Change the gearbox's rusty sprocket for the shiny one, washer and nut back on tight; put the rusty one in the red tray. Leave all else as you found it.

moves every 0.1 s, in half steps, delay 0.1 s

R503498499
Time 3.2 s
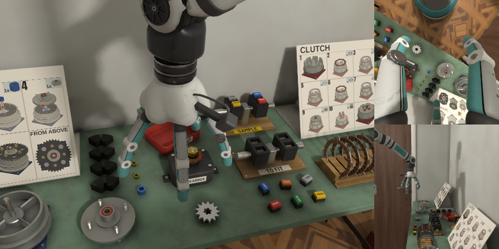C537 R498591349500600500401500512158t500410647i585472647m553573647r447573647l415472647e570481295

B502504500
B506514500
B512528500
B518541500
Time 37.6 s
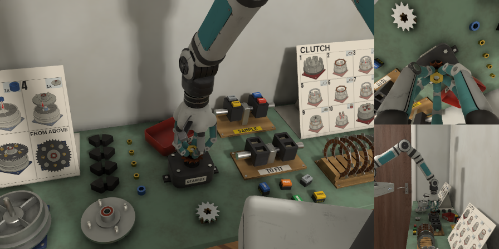C537 R509640407499600500458499591023t500481646i518495646m511515646r490517646l481493646e541499349

R504496495501394498500
R504496495500394500500
R503496497500394500500i484502491r505483491l517509490
R505496498500394500500
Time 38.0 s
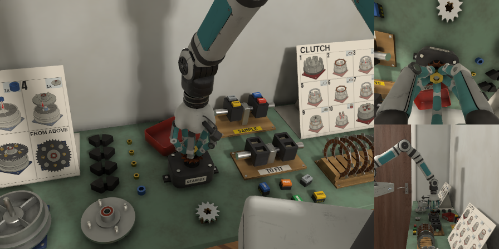C537 R509640407500600500406499535023t500481646i518495646m511516646r489517646l481493646e541499349

R503496497500394500500
R503496497500394500500
R503496497500394500500
R503496497501394498500
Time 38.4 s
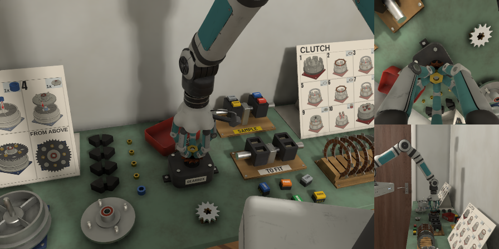C537 R509640407499600500409499458023t500481646i518495646m511516646r489517646l480493646e541499349

R503496497501394498500
R503496497500394500500
R503496497500394500500i484502491l517511489
R503496497500394500500
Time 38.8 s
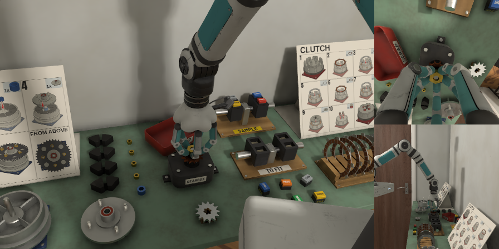C537 R509640407500600500465500406023t500481646i517495646m510515645r488516646l480493647e541499349

R503496497500396500500
R503496497500422500500
R503496497500462500500
hold
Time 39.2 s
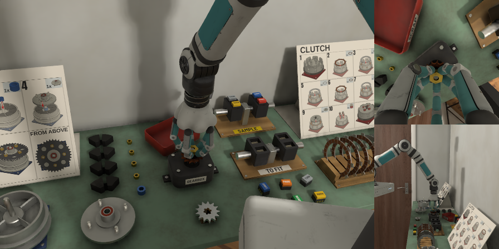C537 R509640407499600500528500404023t500480646i517494646m510515645r489516646l480493647e541499349

hold
Ri485502492m492488492r507485491l517509490
R502496496501502498500t500505498i493501497m496494497r503492497l508505496
R502496496501504498500t500499500i500501500m499500500r500500501l500501500
R502496496500504500500i501500500m500501500r499500500l499500500
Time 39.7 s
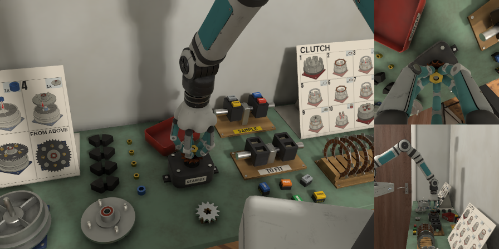C537 R509640407500600500529500404023t500480646i518494646m511515646r489516646l480493647e541499349

R503498497500506500500r499500500
R503498499500510500500t500500499i500500499m500501499r499501499l500500499
R501498498500522500500t500499499i501500499m501501499r499501499l499500499
R501498498500554500500t500497499i504499499m502503499r497503499l497499499
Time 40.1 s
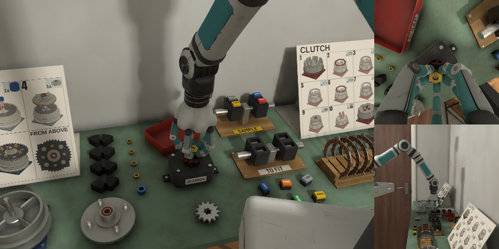C537 R509640407500600500525500403026t500478646i519494646m511516646r488518646l478492647e541499349

R501498498500588500500t500496500m502503500
R501498498500604500500t500498500i503499500r498502500
R501498498500606500500i503499501m501502501
R503498499500606500500t500500501m501502501r500500501l500501501
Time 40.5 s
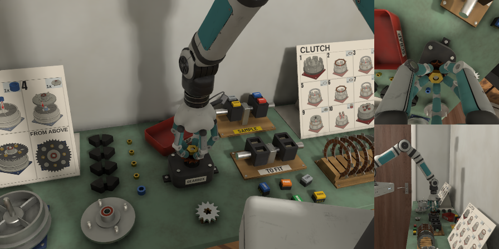C537 R509640407500600500470500405033t500475646i523493645m513519645r485521645l475491646e541499349

R503498499500606500500t500499501m502502501
R501496498500606500500r500500501
R501496498500606500500
R502498496500606500500
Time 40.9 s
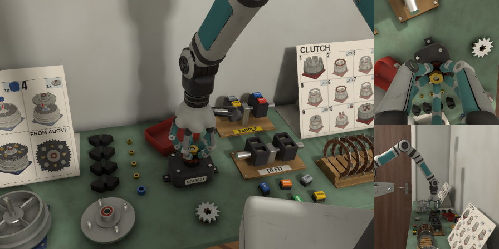C537 R509640407500600500411500454035t500474647i524492646m515521646r485521646l475492647e541499349

R503498497500606500500
R503498499500606500500
R501498498500606500500
R502498496500606500500
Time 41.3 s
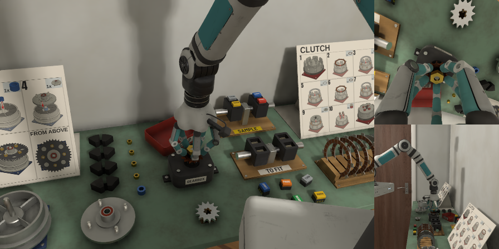C537 R509640407500600500405500531036t500474647i524492646m515521646r485521647l475492647e541499349

R502498496500606500500
R503498499500606500500
R503498499500606500500
R501496498500606500500
